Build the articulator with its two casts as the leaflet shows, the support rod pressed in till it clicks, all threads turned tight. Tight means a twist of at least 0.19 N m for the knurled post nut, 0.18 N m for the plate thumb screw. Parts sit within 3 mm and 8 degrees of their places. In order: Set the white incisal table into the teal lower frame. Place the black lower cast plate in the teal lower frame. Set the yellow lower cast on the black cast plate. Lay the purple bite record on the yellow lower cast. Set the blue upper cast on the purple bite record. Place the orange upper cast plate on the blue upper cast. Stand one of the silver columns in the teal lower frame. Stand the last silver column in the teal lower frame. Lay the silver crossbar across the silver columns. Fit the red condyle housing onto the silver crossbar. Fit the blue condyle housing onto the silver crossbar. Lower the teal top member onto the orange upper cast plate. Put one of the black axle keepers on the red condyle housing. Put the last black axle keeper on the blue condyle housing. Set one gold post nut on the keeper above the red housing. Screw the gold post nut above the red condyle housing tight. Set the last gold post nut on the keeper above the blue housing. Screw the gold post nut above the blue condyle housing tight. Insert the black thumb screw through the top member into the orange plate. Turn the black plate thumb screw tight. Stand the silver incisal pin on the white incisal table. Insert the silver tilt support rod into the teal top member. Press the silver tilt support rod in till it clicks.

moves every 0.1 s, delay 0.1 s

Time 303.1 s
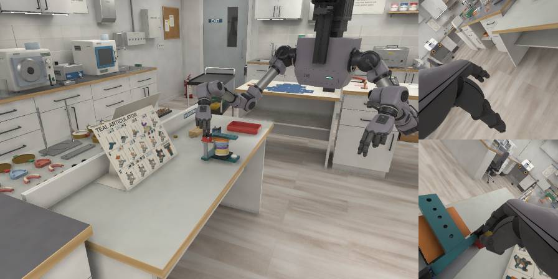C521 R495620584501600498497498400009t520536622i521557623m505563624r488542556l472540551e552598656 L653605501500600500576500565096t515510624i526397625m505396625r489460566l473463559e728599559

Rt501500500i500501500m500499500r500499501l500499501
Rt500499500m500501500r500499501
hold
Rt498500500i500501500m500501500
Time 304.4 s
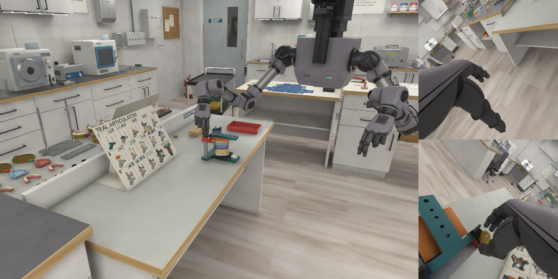C521 R494617584500600498497498400035t515522624i523572625m505571625r489540566l473538559e551597656 L653605501500600500576500565096t515510624i526397625m505396625r489460566l473463559e728599559

R500485500
R500484500
R500489500
R500495500
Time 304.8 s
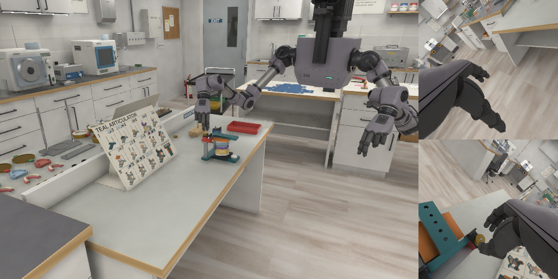C521 R494611584500600498497498400034t515522624i523572625m505571625r489540566l473538559e549595655 L653605501500600500576500565096t515510624i526397625m505396625r489460566l473463559e728599559

hold
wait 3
R500500500t500498501i500503501m500498499
Rt499489502i501513502m500485490
Rt499476501i502525501m500477474
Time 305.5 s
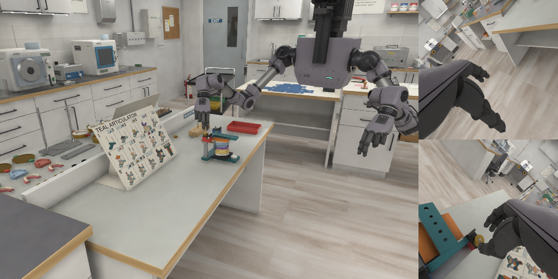C521 R494611584500600498497498400039t515516625i523580627m505562620r489540566l473538559e549595655 L653605501500600500576500565096t515510624i526397625m505396625r489460566l473463559e728599559

Rt500470499i503528499m500475459
Rt501476497i502520497m500487461
hold
Rm500500490
